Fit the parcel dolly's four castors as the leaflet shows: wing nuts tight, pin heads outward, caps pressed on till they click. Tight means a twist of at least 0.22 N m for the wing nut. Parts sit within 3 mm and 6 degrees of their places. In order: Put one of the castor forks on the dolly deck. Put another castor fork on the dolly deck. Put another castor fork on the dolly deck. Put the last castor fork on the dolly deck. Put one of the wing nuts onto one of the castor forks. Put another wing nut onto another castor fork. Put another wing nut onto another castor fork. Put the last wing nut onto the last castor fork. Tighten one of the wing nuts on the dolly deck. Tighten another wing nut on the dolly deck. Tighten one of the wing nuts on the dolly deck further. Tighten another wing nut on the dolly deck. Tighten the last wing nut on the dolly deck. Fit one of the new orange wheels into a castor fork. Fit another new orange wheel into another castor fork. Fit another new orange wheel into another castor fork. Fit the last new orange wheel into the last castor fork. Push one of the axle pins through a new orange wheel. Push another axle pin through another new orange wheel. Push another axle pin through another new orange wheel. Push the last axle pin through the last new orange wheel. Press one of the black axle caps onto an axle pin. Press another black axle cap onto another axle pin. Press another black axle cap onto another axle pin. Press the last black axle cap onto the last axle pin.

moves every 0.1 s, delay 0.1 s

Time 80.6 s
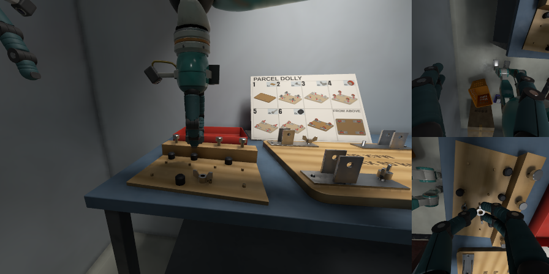C515 R496516318499600506496494600006t500486645i512508646m488510647e566454295 L417487304500600500599500489126t500575645i512426647m488426647e367442252

R552493512
R553496513500502499500
R553496513
R552497513500502500500
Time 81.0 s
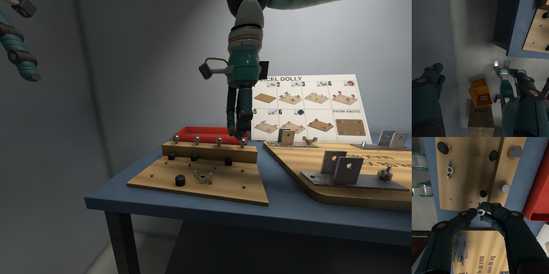C515 R519514323500600506499494600006t500486645i512508646m488509647e585453290 L417487303500600500599500489126t500575645i512426647m488426647e367442252

R552498513e534499482
R553499513500502500500e531497481
R552500513500502499500e528499481
R552500513500502499500e524499482
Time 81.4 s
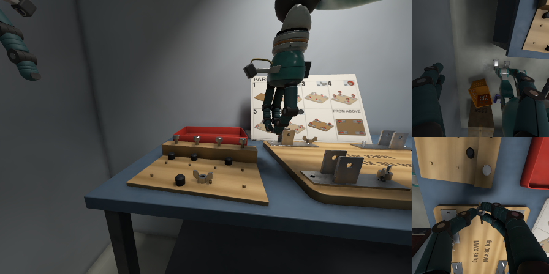C515 R542513329500600506502494600006t500486645i512508646m488509647e601453282 L417487303500600500599500489126t500575645i512426647m488426647e367442252

R552501513
R552501513500501500500
R553502513500502500500
R553502513
